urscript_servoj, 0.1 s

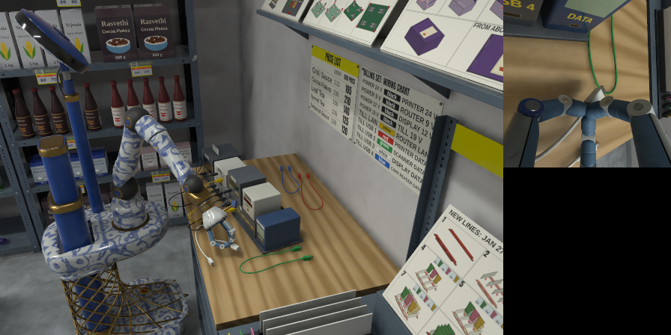R joints 43 15 -17 118 4 5 62, 340 -476 895, 30 -61 -73, -61 -71 34, 1, tips 0 -9 133, 5 3 131, -8 7 133. Torso joints 396. Base. Camera -64 -1529 1790, 37 80 -46, 90 -43 -2
servoj([0.7470, 0.2661, -0.2971, 2.0637, 0.0721, 0.0790, 1.0841])
rq_move(254)
set_thumb([0.000, -0.009, 0.133])
set_index([0.005, 0.003, 0.131])
set_middle([-0.008, 0.007, 0.133])
set_torso([0.396])
set_base([0.000, 0.000, 0.0000])

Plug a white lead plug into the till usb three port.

servoj([1.1331, 0.2124, 0.1006, 2.0751, 0.1478, 0.1104, 0.8521])
rq_move(255)
set_thumb([0.000, -0.001, 0.128])
set_index([-0.002, -0.001, 0.126])
set_middle([0.002, -0.001, 0.125])
set_base([0.000, 0.000, 0.0003])
